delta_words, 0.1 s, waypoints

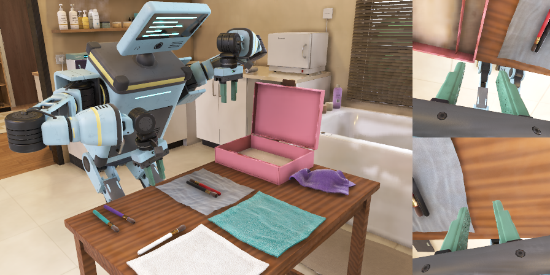R -174 477 1038, 14 98 13, -69 19 -69, 33. L 80 276 1316, -1 100 1, -72 0 -69, 44. Base. Camera 1287, -1 31 95, 100 3 0

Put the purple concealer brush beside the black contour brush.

R left 35 down 3 near 21 tipnear 2 ccw 1 tipleft 2 L right 0 B500500500
